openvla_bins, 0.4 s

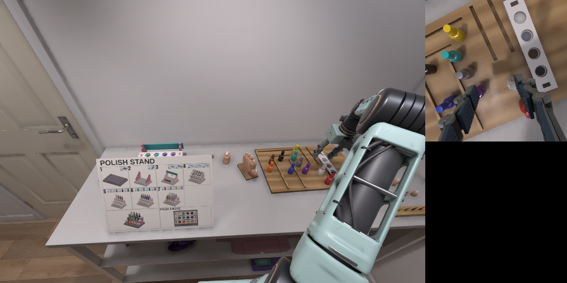R 527 63 809, 1 59 80, 100 7 -7, 58. Base. Head -2 40. Camera 713, 0 -76 -65

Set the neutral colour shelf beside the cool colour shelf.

191 140 133 136 113 114 108 128 128 128 128 128
